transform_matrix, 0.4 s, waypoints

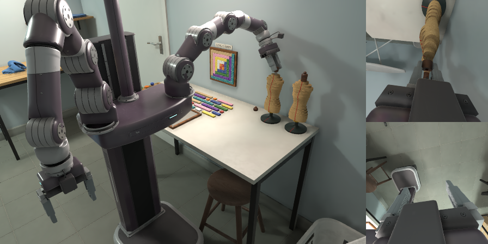R 307 -400 1006, 0 0 -100, 0 -100 0, 94. L 203 720 1061, 58 -7 -82, 13 99 1, 26. Base. Camera 888 -491 1514, -67 56 -49, 66 75 -6
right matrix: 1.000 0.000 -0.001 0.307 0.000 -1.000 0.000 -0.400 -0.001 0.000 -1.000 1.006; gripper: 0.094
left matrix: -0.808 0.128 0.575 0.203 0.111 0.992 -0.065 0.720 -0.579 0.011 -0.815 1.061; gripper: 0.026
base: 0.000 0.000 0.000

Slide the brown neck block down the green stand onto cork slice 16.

right matrix: 1.000 0.000 -0.001 0.307 0.000 -1.000 0.001 -0.400 -0.001 -0.001 -1.000 1.006
left matrix: -0.808 0.128 0.574 0.203 0.111 0.992 -0.066 0.719 -0.578 0.011 -0.816 1.047; gripper: 0.016
base: 0.001 0.000 0.000
